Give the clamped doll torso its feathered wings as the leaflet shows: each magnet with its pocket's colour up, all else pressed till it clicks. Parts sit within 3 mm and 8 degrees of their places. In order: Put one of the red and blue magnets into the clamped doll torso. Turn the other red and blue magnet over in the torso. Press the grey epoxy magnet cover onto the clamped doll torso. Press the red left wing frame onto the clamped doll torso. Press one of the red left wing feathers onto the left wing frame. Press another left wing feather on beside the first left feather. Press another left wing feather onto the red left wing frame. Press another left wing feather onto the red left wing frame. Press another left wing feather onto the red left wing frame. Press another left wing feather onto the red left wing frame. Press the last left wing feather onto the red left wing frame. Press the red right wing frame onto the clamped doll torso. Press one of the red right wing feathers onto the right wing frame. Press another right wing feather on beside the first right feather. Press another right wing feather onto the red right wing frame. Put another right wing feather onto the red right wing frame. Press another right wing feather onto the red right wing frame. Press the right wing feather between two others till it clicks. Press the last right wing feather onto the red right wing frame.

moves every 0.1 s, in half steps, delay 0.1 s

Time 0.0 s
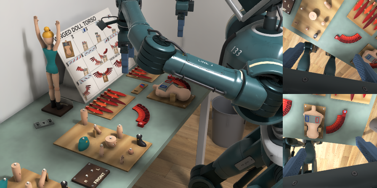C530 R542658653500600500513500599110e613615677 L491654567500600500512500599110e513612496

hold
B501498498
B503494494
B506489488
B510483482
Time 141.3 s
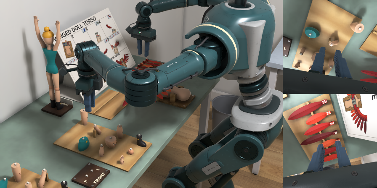C530 R504709701500600499417501555025e575643725 L459693558500600500527500596022e504638497

R491542521502486500500
R494536513500492502500
R497528504
R500516500500498500500
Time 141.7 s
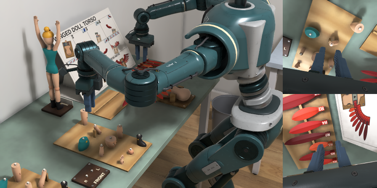C530 R502718705500600500412500547025e574648724 L459693558500600500527500596022e504638497

R500506500
hold
hold
R503504504500502500500
R503510508e502496502
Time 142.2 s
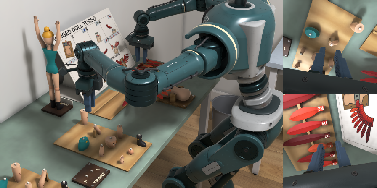C530 R502719705500600500412500547025e573649723 L459693558500600500527500596022e504638497

R503514506500502500500
R500512502
R502510500
hold
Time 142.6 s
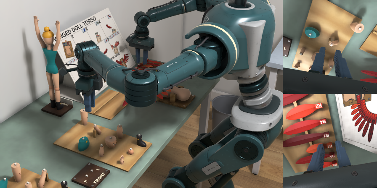C530 R503722706500600500412500548025e574649723 L459693557500600500527500596022e504638497

hold
hold
R500500500500500500497
hold
R500500500500500500497
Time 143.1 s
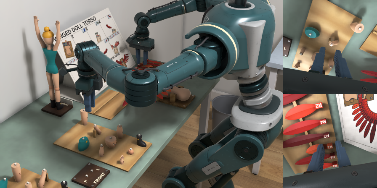C530 R503722706500600500412500548023e574649723 L459693558500600500527500596022e504638497

hold
R500500500500500500497
hold
R500500500500500500497
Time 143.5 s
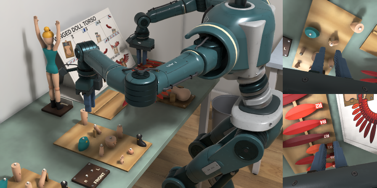C530 R503722706500600500412500548017e574649723 L459693557500600500527500596022e504638497

hold
R500500500500500500497
hold
R500500500500500500497
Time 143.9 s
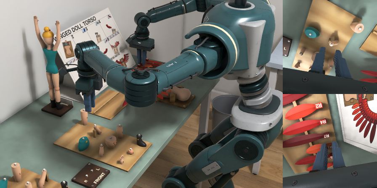C530 R503722706500600500412500548011e574649723 L459693557500600500527500596022e504638497

hold
R500492500
R500476500
R503460494
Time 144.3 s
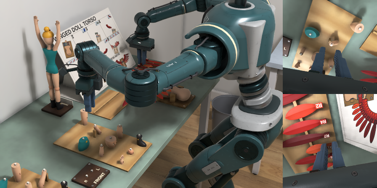C530 R503721706500600500412500548011e574649723 L459693558500600500527500596022e504638497

R508448485
R515440476
R520436467502498500500
R525442458
